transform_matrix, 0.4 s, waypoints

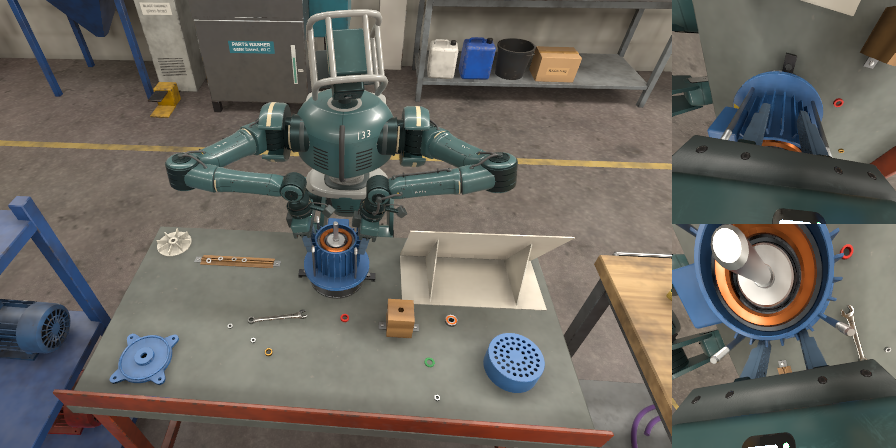R 327 -78 914, 0 17 -99, 100 -1 0, 39. L 327 71 916, 0 -18 -98, 100 0 0, 39. Base. Camera 1200 80 1839, -72 -7 -69, -8 100 -1
right matrix: 0.012 1.000 -0.001 0.327 0.986 -0.012 0.166 -0.078 0.166 -0.003 -0.986 0.914; gripper: 0.039
left matrix: 0.000 1.000 0.000 0.327 0.984 0.000 -0.176 0.071 -0.176 0.000 -0.984 0.916; gripper: 0.039
base: 0.000 0.000 0.000

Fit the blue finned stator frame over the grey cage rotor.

right matrix: 0.015 1.000 -0.015 0.326 0.984 -0.012 0.180 -0.076 0.179 -0.017 -0.984 0.910; gripper: 0.049
left matrix: 0.005 1.000 -0.026 0.326 0.983 -0.009 -0.185 0.068 -0.186 -0.024 -0.982 0.909; gripper: 0.049
